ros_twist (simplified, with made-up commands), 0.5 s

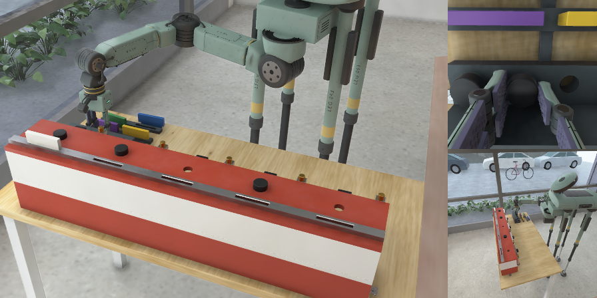R 591 -439 809, 0 0 -100, -22 98 0, 33. Base. Camera 1514 627 1679, -69 -45 -56, -55 83 2

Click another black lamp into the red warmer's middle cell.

twist: {linear: {x: 0.000, y: 0.000, z: 0.000}, angular: {x: 0.00, y: 0.00, z: 0.00}}
gripper: {position: 0.022}
cmd_vel: {linear: {x: 0.000, y: 0.000}, angular: {z: 0.000}}
